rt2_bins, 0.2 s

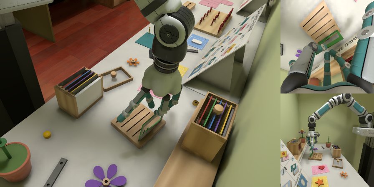R 652 236 135, 0 0 -100, 100 8 0, 12, tips 0 -14 146, 113 -37 129, 8 12 146, -8 11 147, -108 -35 133. Camera 879 -114 593, -46 54 -70, 69 71 10

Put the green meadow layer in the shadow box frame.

0 130 128 123 128 128 126 234 128 128 128 128 128 128 128 128 128 128 128 128 128 128 128
